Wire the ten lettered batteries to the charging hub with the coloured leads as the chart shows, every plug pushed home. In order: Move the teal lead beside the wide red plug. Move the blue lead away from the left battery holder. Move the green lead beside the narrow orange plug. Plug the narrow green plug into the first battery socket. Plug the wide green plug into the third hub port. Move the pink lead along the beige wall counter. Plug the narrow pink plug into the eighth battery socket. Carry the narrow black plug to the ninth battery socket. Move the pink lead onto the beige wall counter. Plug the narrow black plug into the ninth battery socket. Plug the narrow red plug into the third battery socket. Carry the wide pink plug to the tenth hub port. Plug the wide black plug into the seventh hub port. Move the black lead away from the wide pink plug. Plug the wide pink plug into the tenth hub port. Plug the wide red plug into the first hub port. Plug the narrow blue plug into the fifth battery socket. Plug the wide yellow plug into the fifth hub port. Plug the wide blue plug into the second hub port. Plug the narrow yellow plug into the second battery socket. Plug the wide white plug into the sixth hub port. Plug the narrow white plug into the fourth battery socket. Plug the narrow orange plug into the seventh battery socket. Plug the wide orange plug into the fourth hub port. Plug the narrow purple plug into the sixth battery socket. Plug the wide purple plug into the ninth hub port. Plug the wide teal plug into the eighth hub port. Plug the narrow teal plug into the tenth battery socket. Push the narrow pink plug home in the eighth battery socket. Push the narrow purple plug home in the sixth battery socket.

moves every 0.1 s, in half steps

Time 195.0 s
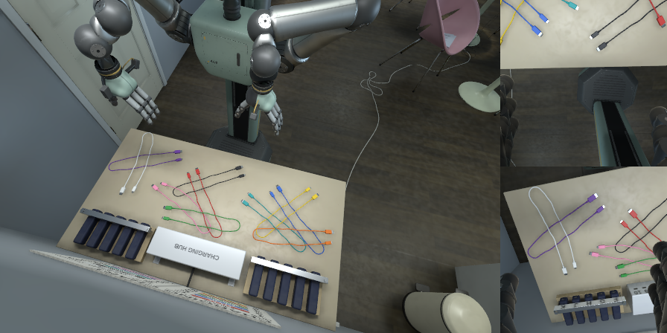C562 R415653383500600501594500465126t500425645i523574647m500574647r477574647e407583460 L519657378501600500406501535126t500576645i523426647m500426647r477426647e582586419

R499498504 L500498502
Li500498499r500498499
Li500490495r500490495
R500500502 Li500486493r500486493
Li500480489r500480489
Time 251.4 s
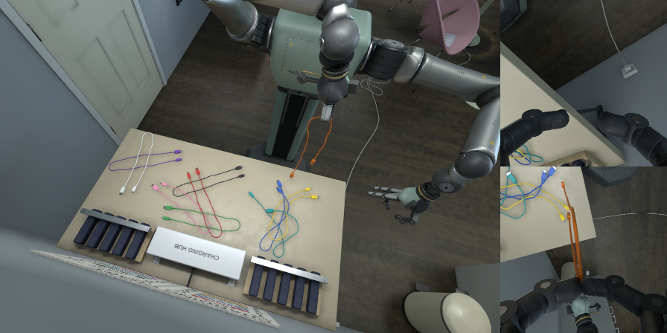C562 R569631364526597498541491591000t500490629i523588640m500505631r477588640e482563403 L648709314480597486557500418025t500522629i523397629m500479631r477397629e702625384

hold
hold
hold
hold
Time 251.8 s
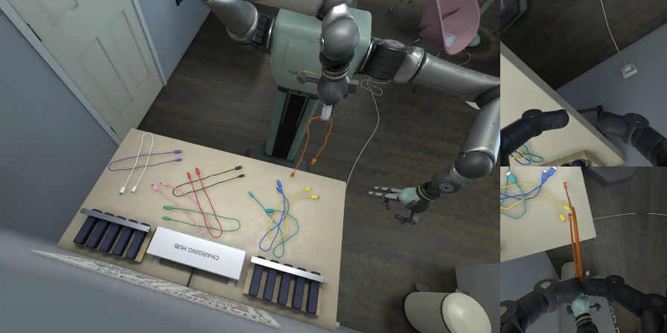C562 R569631364526597498541491591000t500490629i523588640m500505631r477588640e482563403 L648709315480597486557500418025t500522629i523397629m500479631r477397629e702625384

hold
hold
hold
hold
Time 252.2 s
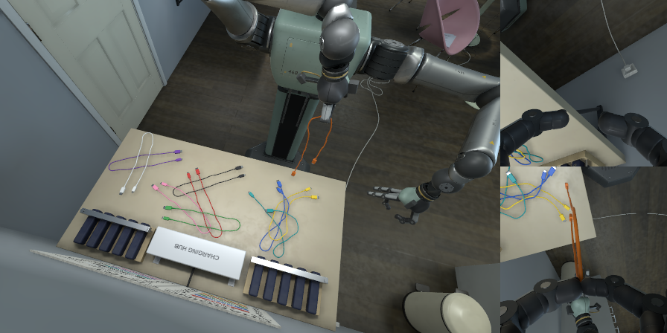C562 R569631364526597498541491591000t500490629i523588640m500505631r477588640e482563403 L648709315480597486557500418025t500522629i523397629m500479631r477397629e702625384

hold
hold
hold
hold
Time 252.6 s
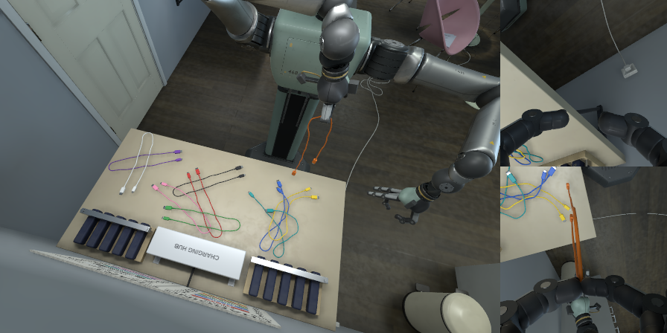C562 R569631364526597498541491591000t500490629i523588640m500505631r477588640e482563403 L648709315480597486557500418025t500522629i523397629m500479631r477397629e702625384

hold
hold
hold
hold
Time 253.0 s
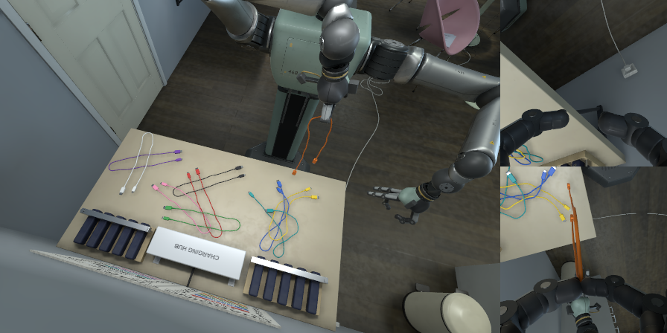C562 R569631364526597498541491591000t500490629i523588640m500505631r477588640e482563403 L648709315480597486557500418025t500522629i523397629m500479631r477397629e702625384

hold
hold
hold
hold
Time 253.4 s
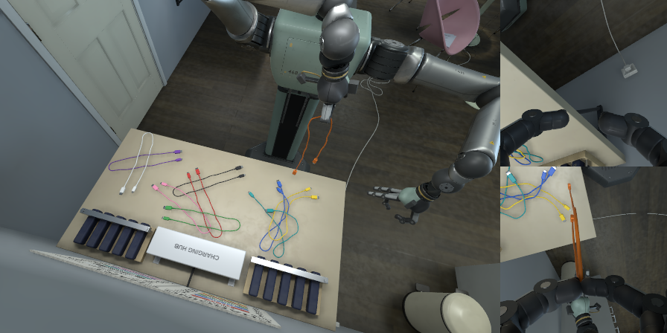C562 R569631364526597498541491591000t500490629i523588640m500505631r477588640e482563403 L648709315480597486557500418025t500522629i523397629m500479631r477397629e702625384

hold
hold
hold
R498516514500496500500
R497536522500492500500
